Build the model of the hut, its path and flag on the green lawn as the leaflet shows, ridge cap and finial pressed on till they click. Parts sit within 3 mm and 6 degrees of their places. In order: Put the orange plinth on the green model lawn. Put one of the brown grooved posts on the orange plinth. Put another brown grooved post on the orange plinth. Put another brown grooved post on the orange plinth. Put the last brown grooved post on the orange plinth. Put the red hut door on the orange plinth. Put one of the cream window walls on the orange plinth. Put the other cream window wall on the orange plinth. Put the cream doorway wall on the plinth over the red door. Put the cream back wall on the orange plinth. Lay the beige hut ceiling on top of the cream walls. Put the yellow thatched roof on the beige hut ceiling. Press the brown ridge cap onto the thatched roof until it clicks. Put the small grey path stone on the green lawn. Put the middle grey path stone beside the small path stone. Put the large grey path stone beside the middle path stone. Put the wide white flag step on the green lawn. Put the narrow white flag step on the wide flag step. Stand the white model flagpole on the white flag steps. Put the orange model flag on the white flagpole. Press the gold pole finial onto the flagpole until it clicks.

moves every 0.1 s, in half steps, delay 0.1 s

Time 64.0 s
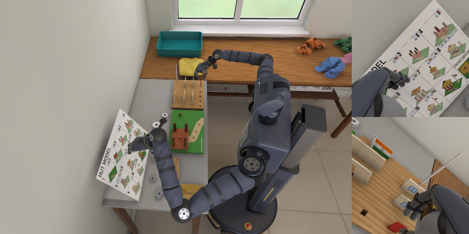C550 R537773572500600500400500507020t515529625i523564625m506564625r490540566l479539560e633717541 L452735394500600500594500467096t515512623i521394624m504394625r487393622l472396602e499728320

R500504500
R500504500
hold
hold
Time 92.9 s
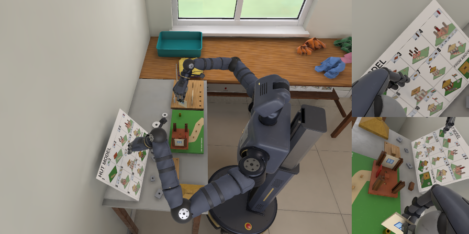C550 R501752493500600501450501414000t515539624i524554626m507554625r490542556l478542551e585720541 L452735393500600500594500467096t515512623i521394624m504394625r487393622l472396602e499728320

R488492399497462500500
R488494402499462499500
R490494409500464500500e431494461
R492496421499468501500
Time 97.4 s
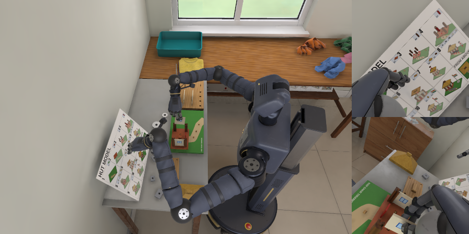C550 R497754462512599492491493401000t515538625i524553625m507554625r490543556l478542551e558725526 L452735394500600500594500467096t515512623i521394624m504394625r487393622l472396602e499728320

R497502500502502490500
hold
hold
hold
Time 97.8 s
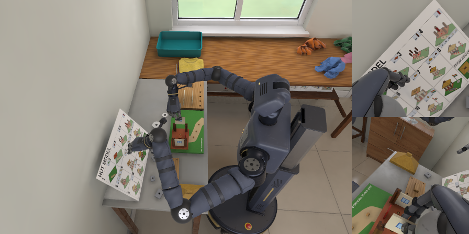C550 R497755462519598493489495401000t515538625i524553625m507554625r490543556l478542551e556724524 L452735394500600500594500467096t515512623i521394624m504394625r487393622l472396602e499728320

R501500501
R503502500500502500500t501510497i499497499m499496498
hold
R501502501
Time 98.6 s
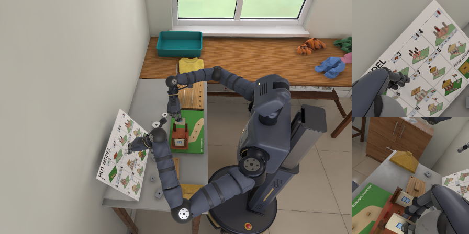C550 R497756462519598493488495401000t515539625i524554625m506554625r490543556l478542551e556725524 L452735393500600500594500467096t515512623i521394624m504394625r487393622l472396602e499728320

hold
hold
hold
R503510500
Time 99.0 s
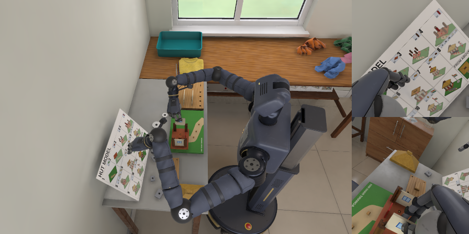C550 R497757462519598493488495401000t515539625i524554625m506554625r490543556l478542551e556725524 L452735394500600500594500467096t515512623i521394624m504394625r487393622l472396602e499728320

R503520500
R500528500
R499534501
R500536500
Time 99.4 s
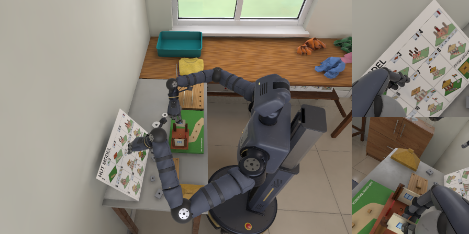C550 R497762462519598493488495401000t515539625i524554625m506554625r490543556l478542551e557727524 L452735394500600500594500467096t515512623i521394624m504394625r487393622l472396602e499728320

R500534500
R501534501
R500532500e504510501
R500526500e501502501
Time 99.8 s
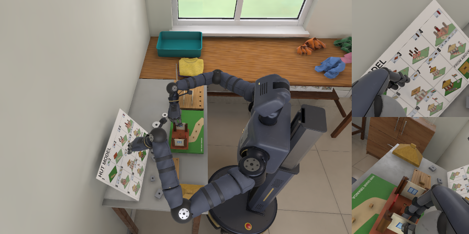C550 R497771462519598493488495401000t515539625i524554625m506554625r490543556l478542551e558732524 L452735394500600500594500467096t515512623i521394624m504394625r487393622l472396602e499728320

R500518500e500502500
Re503506500
hold
hold
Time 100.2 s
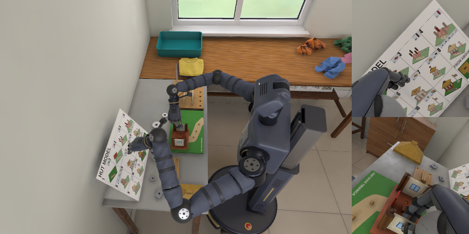C550 R497773462519598492488495401000t515539624i524554625m506554625r490543556l478542551e558732524 L452735393500600500594500467096t515512623i521394624m504394625r487393622l472396602e499728320

hold
Rt500504498i500498499m500498499
Rt499500500i500499500m500499500
Rt500499500i500502500m500502500
R500502500t500498500i500503500m500503500
Rt500497500i500504500m500504500
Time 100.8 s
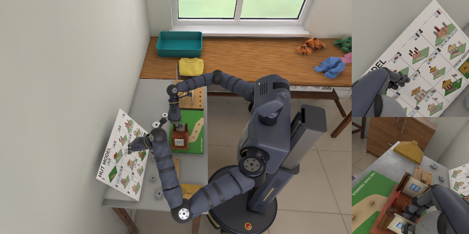C550 R497773462519598493488495401004t514537625i524555625m506556625r490543556l478542551e558732524 L452735394500600500594500467096t515512623i521394624m504394625r487393622l472396602e499728320

Rt500495500i500505500m500505500r500499502l500499501
Ri500504500m500504500r500500504l501498505
Rt501498500r500499504l500498503
Rl501498505
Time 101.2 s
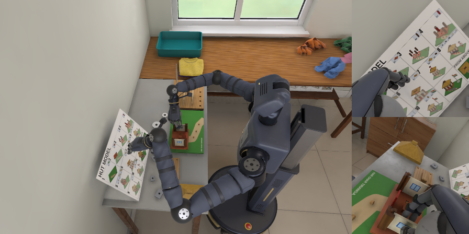C550 R497773462519598493488495401013t514533625i524560625m506560625r490543559l478541554e558732524 L452735393500600500594500467096t515512623i521394624m504394625r487393622l472396602e499728320

Rr500497504l500500503
R500490500r500498504
R500474500r500499505l500500502
R501468501500506500500t500497500i500504500m500504500r500500502
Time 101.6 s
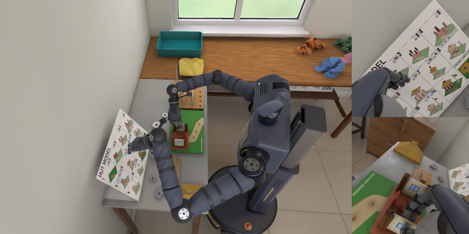C550 R497772462519598493488495401013t515532625i524561625m506561625r490540564l478540557e558732524 L452735394500600500594500467096t515512623i521394624m504394625r487393622l472396602e499728320

R503474503501516501500r500500502
R504482507503524503500l501500501
R504482513501532504500
R507484524501536504500
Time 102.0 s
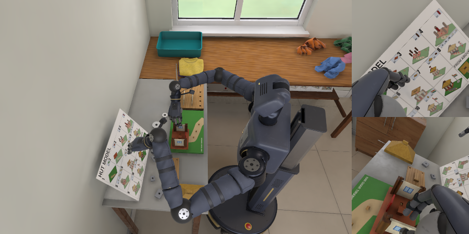C550 R498766463517598491475496403020t515530625i524564625m506564625r490540566l479540559e561730527 L452735393500600500594500467096t515512623i521394624m504394625r487393622l472396602e499728320

R511488537503536503500
R515494553504536504500e562486538
R519502568504538504500e576486541
R524508582503538503500e580490536
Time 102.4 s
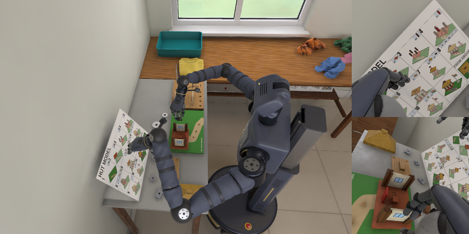C550 R500764473511599490449497414020t515530625i524564625m506565625r490540566l479540559e572727535 L452735393500600500594500467096t515512623i521394624m504394625r487393622l472396602e499728320

R529510592503536503500e589490534
R530512594504536504500
R530510594504536501500
R530508591504536501500
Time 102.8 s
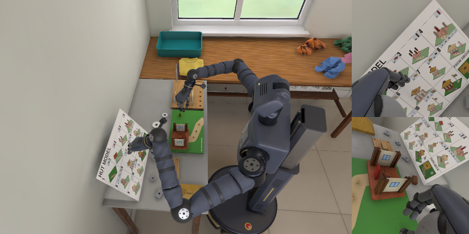C550 R506767493505599490426497432020t515530625i524564625m506565625r490540566l479540559e591725542 L452735394500600500594500467096t515512623i521394624m504394625r487393622l472396602e499728320

R530508588506538503500
R530508582506538500500
R527506577506536500500
R525504571506536500500
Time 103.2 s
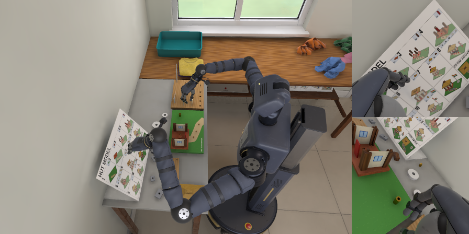C550 R512768512502600493410498456020t515530625i524564625m506565625r490540566l479540559e608723544 L452735394500600500594500467096t515512623i521394624m504394625r487393622l472396602e499728320

R522504565506536500500
R521506558506536500500
R519506551506538500500
R515506541506536500500
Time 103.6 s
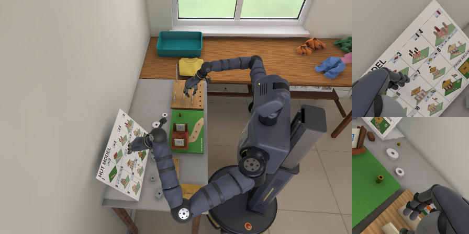C550 R517769526500600496401499483020t515530625i524564625m506565625r490540566l479540559e619721544 L452735394500600500594500467096t515512623i521394624m504394625r487393622l472396602e499728320

R510506530506534500500
R507510518504528499500
R504514507501516499500
R501512501501506499500
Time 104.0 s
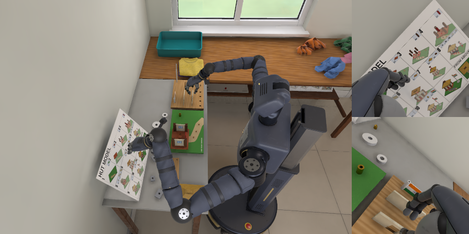C550 R519771532500600499400500506020t515530625i524564625m506565625r490540566l479540559e623720543 L452735394500600500594500467096t515512623i521394624m504394625r487393622l472396602e499728320

R500506500
hold
hold
R499508499
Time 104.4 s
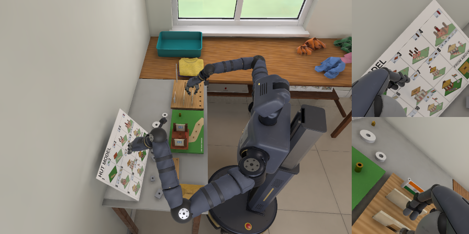C550 R519773532500600500400500508020t515530625i524564625m506565625r490540566l479540559e623721543 L452735394500600500594500467096t515512623i521394624m504394625r487393622l472396602e499728320

R496518499
R496520499
R500520500
R503516500
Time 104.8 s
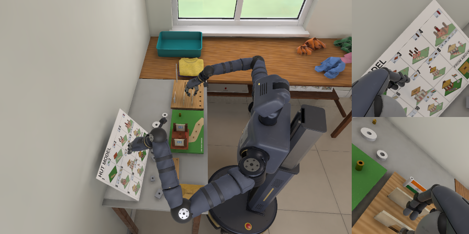C550 R519776532500600500400500507020t515530625i524564625m506565625r490540566l479540559e622721544 L452735394500600500594500467096t515512623i521394624m504394625r487393622l472396602e499728320

R500512500
R500506500
hold
hold
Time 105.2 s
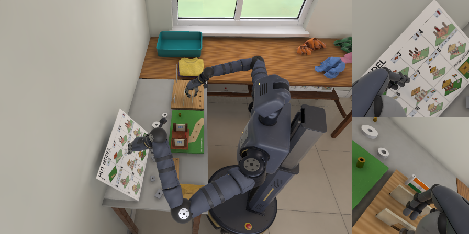C550 R519778532500600500400500508020t515530625i524564625m506565625r490540566l479540559e622722544 L452735394500600500594500467096t515512623i521394624m504394625r487393622l472396602e499728320

Rt500506500i500496500m500495500
Ri500495500
Rt500506500i500495500m500494500
Rt500505500i500494500m500494500
Rt500505500i500495500m500494500
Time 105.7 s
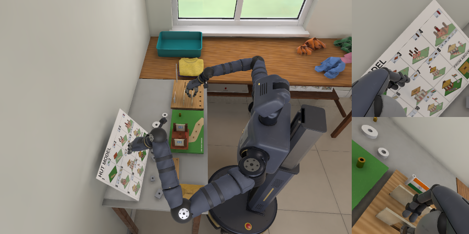C550 R519778532500600500400500507010t515535625i524560626m506560626r490540566l479540559e622722544 L452735394500600500594500467096t515512623i521394624m504394625r487393622l472396602e499728320

Rt500505500i500494500m500494500
R500498500t500505500i500494500m500495500
R500486500t500504498i499498499m500498498
R500472497500502500500t501509496i499497498m499496497r500501498l500500498
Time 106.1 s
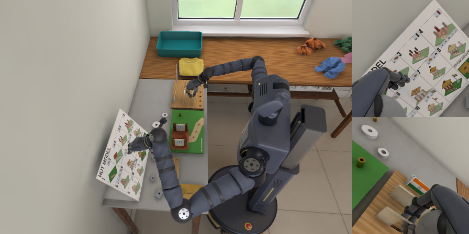C550 R519778532500600500400500507001t515538626i524554626m507554627r490540566l479540559e622722544 L452735394500600500594500467096t515512623i521394624m504394625r487393622l472396602e499728320

R502458484t501511496r500500497
R502452467i499496498m499495498r500500497l501500497
R501446441r500500497e487488504
R498444418m500495498r500500497l501501498
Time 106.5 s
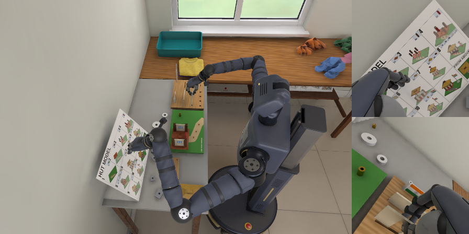C550 R519770529500600500400500508000t515540624i524555625m506554625r490540564l479540557e622721544 L452735394500600500594500467096t515512623i521394624m504394625r487393622l472396602e499728320

R495448407r500500497l500500498
R493458401
R489466397r500500497l500500498
R486470397
